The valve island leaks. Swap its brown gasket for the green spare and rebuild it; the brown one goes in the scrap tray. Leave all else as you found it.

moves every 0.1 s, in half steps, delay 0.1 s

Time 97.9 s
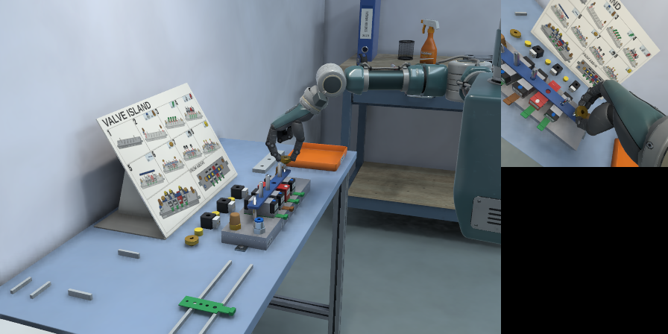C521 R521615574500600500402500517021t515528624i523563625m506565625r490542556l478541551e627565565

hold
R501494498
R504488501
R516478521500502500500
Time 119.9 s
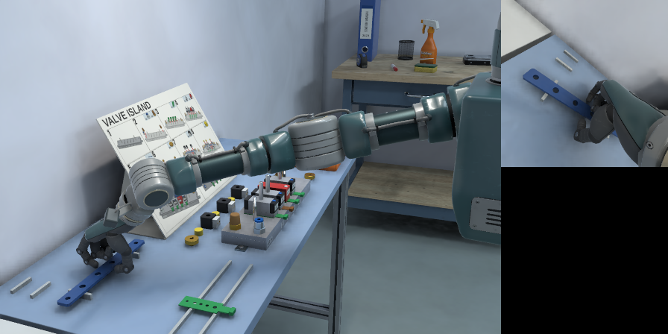C521 R430642477500600501406500534023t516520606i517574607m507544574r490540564l479539559e532580495

R504490499r500500502l500500501
R504474499
R504464499
R504468499e498480507
R503480497
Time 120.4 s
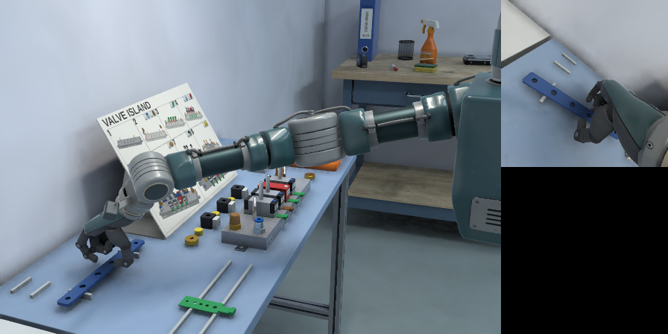C521 R430638478500600501406500534023t516520606i517574607m506544574r490540566l479539560e532578497

hold
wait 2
Ri500500501
Rt501498504i500503506m499500505
Rt502491513i501513515m499504523
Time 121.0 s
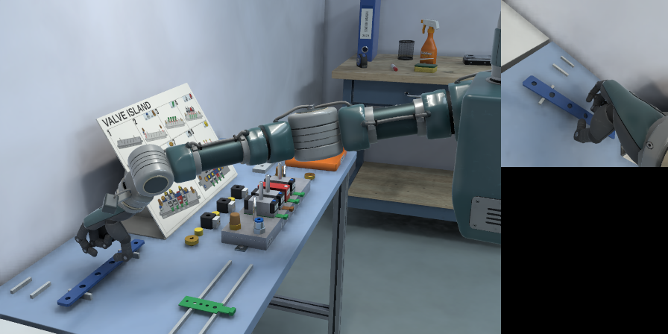C521 R430636477500600501406500534024t516520607i517574608m506544574r490540566l479539560e532577497

Rt501479517i503524516m498527544
Rt501472512i505525509m500552544
Rt500477503i505514502m499555526
Rt498488499i505507499m502537507
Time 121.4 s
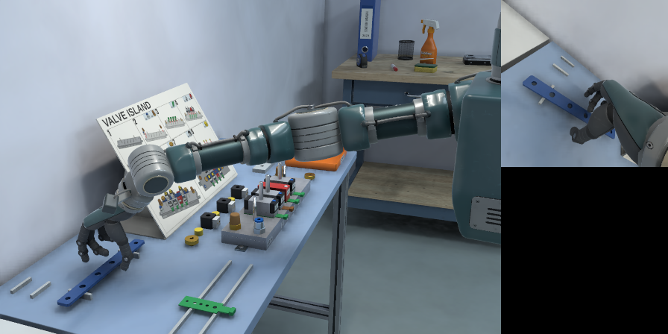C521 R430636477500600501406500534080t518495625i520601625m504580624r490540566l479539560e532577497

Rt497496499m502517500
Ri501503500
hold
R504496501t500502501i500493502m500498500
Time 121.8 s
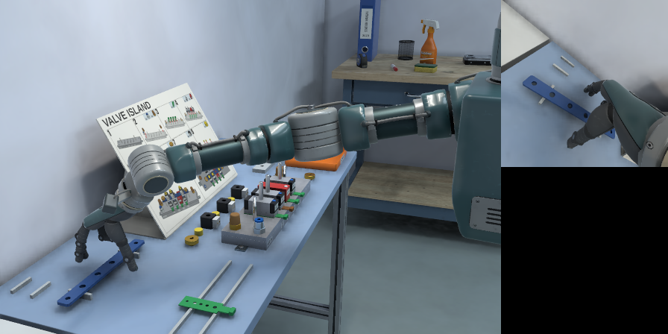C521 R430636477500600501406500534096t515488623i524606624m507606626r490540566l479539560e532577497

R520484513t500504501i500491501m500495499
R538468527t500505501i500493501m500495500
R560458549t500506501m500495500
R575454559t500503501m500498500
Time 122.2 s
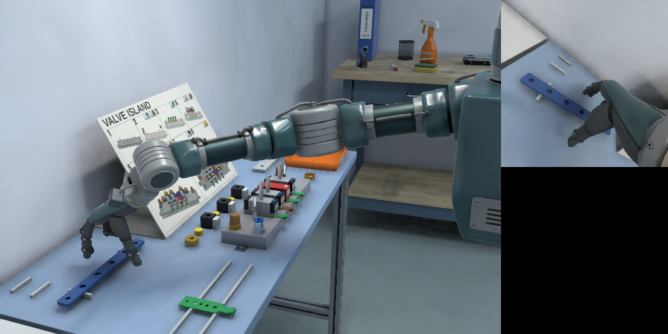C521 R435632481500600501406499534092t515492624i524597625m507601625r490540566l479539560e536576511

R583456567t500509503i500496501m500496501r500500499l500501499e557488616
R588460568t500502500i500499500m500498500r500500501l501500500e560482606
R588464568t500504501i500497500m500496500r500501500e566486597
R588464568t500511502i500494501m500493500r500501498l500500498e570488587
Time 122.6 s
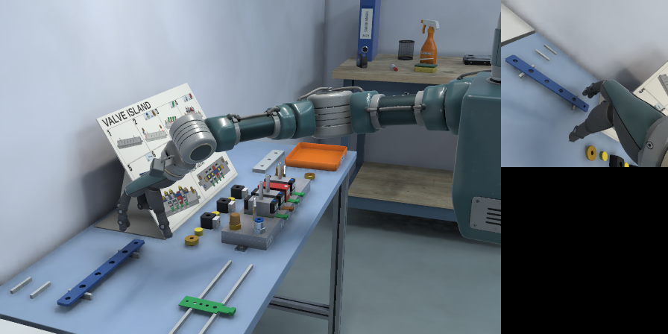C521 R454622497499600501406499534082t515498626i524595626m507597625r490540566l479539560e549573534

R586464569t500498499i500502500m500501500r500500501l499500500e574488580
R586464569t500501500i500499500m500498500r500499500l500501500e579484575
R585464567t500490498i500505499m500504500r500500501l500500501e582482568
R587464566t500496499i500502500m499500500e586480562
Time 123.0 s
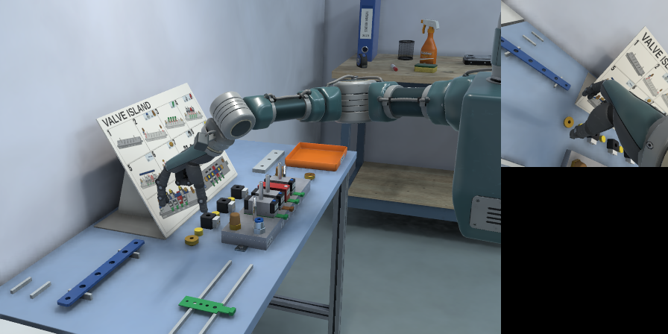C521 R471615512499600501406499534080t515499626i524594626m507595626r490540566l478539559e565570549

R588464568t500507501i500497501m500496500r500501498l500500499
R586464569t500519502i499491501m500490500r500500497l501500497
R585464567t501521501i499489500m500490499r500500497
R585470567t500491498i500506499m500506500r500500502l500500501
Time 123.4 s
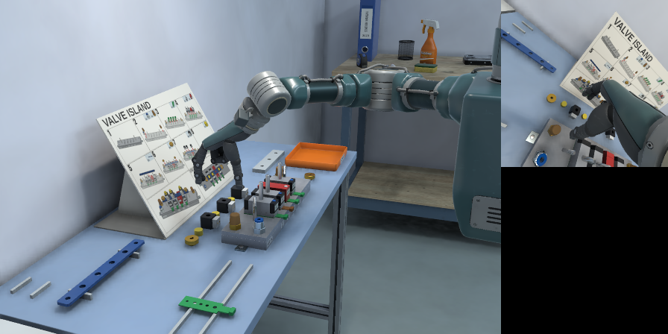C521 R489608526499600501406499534059t515513627i523588627m506587625r490540563l479539557e584567560

R581498564m500510500r500500502l500500502
R575532559i501509499r500500502
R562558550r500500501l500500501e584506513
R549566539
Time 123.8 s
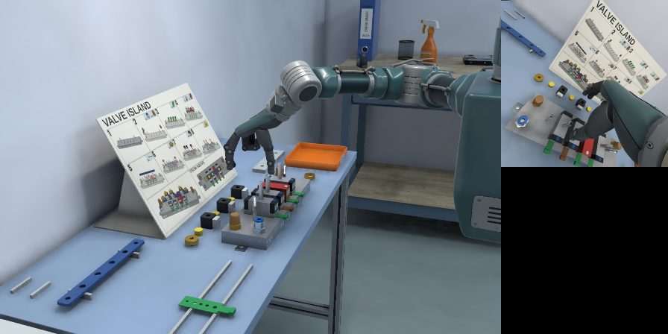C521 R505613539500600500406500534085t515497625i524597626m506597625r490540565l478539559e604567565

R531554525
R520534513
R509514504
R504504499
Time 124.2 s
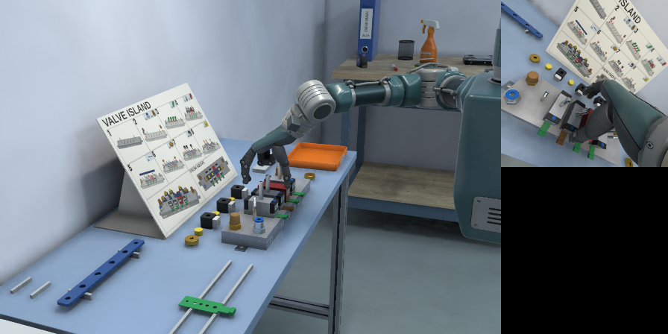C521 R509621543500600501406500534085t515496625i524597626m506597625r490540566l478539559e610569565

hold
R501500498
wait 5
R499498496
hold
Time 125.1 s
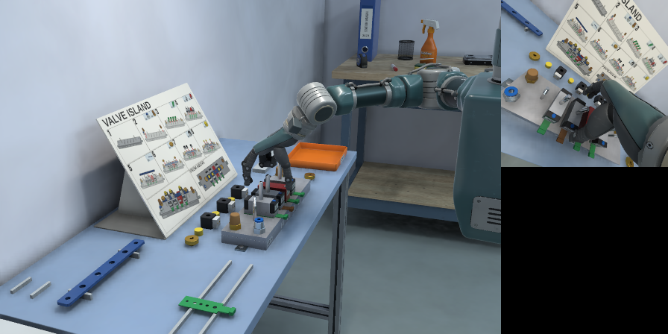C521 R509621543500600501406500534085t515496625i524597626m506597625r490540566l478539559e610569565

R499498496
hold
hold
R500514498
R501528498498500500500t500501500i500498500m500497500
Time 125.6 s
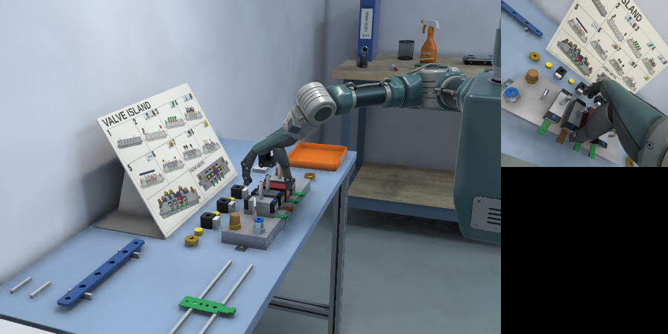C521 R509623543500600500406500534085t515496625i524597626m506597625r490540566l478539559e610569565

R501536498t500503500i500496500m500496500
R501532498i500496500m500496500
R501522496t500503500
Rt500501500
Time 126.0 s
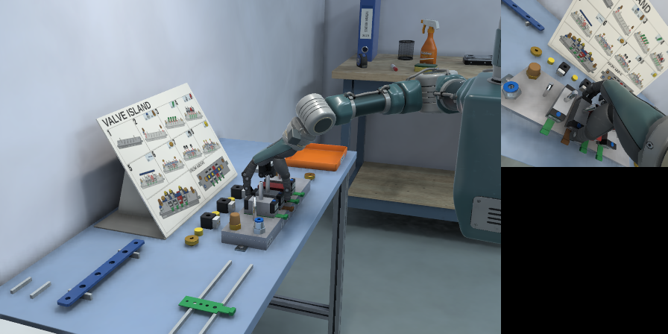C521 R509628543500600500406500534078t515500625i524593626m506593625r490540566l478539559e610571565

Rt500506501i500497501m500496500r500500499l501500499
Rt500502500i500497500m500497500r500500501l501500500
Rm500495500
Rt500500499i500503499m500500499r500500501
hold
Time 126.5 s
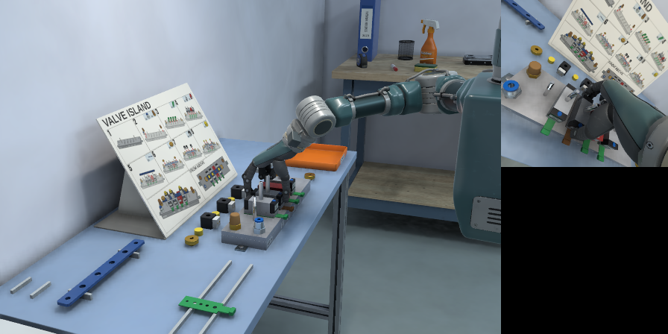C521 R509629543500600500406500534073t515502625i524591626m506590625r490540566l479539559e610571565

R501498498t500503500m500501500
Rt500504500
Rt500504500i500501500
Rt500502500i500497500m500498500
Rt500507500i500494501m500495500r500500498l500500499
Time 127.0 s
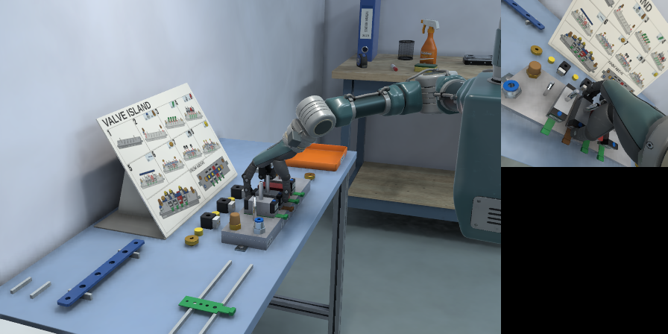C521 R509628543500600500406500534073t515505625i524593625m506592625r490540566l479539559e610571565

Rt500513500i500492501m500492500r500500497l500500497
Rt500514500
Rt500515499i499493500m500492499r500500497l501500497
Rr500500497
Rr500500497l501501498
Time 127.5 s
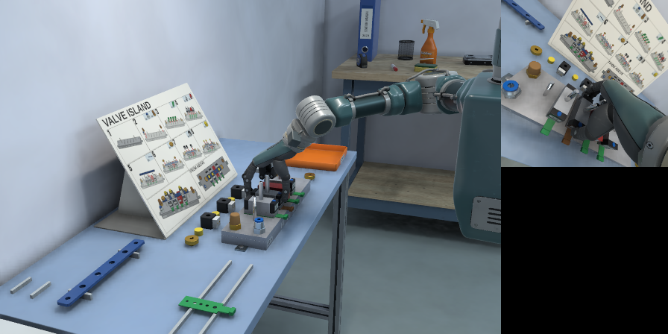C521 R509628543500600500406500534069t515506624i523590626m506590625r490540562l479539555e610571565

Rr500500497l500500498
R501496498
R501484498t501515500r500500497l500500498
R500466498
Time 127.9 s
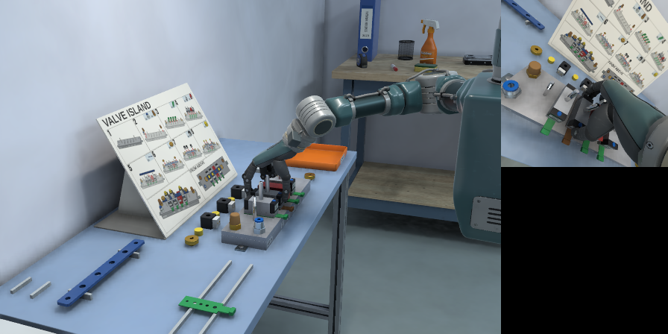C521 R509628543500600500406500534069t515506624i523590625m506590625r491540559l479540553e610571565

R499436494
R495408489502500500500r499501499l500501499
R492390484
R485394475e471462501
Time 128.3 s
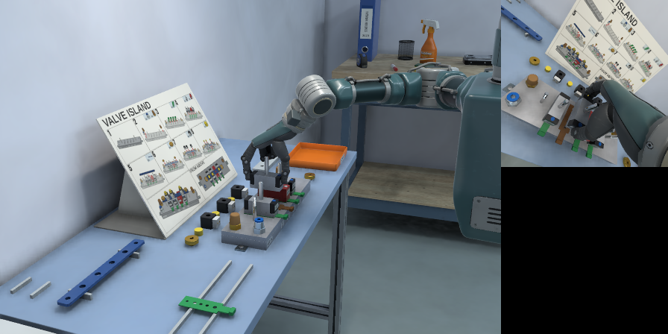C521 R508611542500600500406500534069t515506625i523590625m506590625r490541557l479541552e608567565

R471420458i500494500r500501499l500501499
R453454440
R441498424
R438528419r500502499
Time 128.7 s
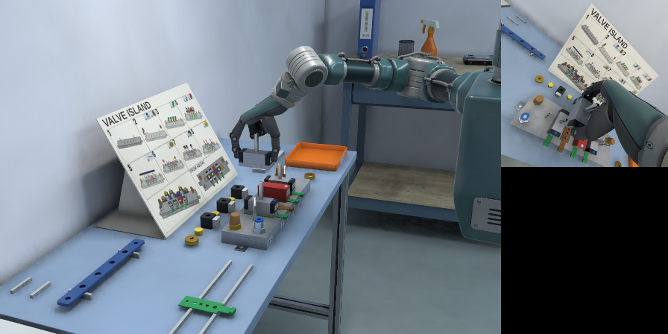C521 R497602529500600500406500534069t515506625i524590625m506590625r490542556l478542551e594563563

R437542417
R438544419
R437544417e413520458
R440548418e418520455
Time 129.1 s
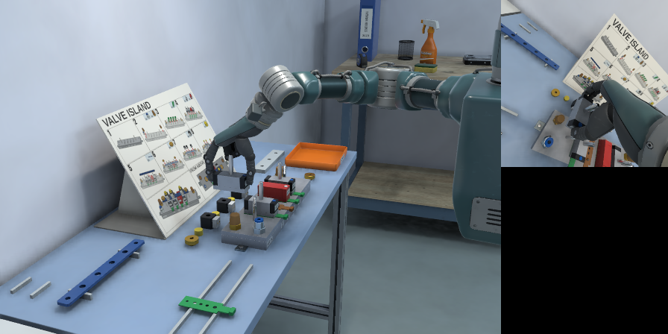C521 R484612512500600500406500534069t515506625i524590625m506590625r490543556l478542551e575568556

R441554424
R447566431
R451572436
R458574443
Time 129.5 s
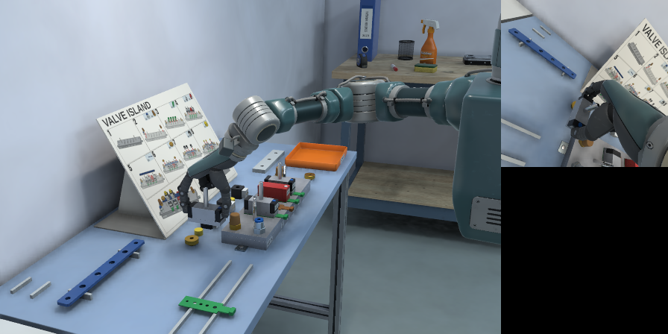C521 R473626498501600500406500534069t515506625i524590625m506590625r490543556l478542551e561575546

R471564460
R486552477e487522481
R496534493
R500518498t500511500i500495501m500494500
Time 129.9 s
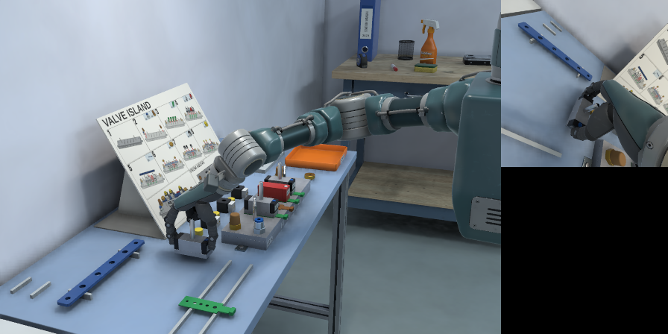C521 R470636494500600500406500534069t516506625i524590625m506590625r490543556l478542551e557580541

R500508498t500504500i500498500m500498500
Rt500499500i500501500m500501500
Rt500499500i500501500m500501500
R501498498t500498500i500502500m500502500
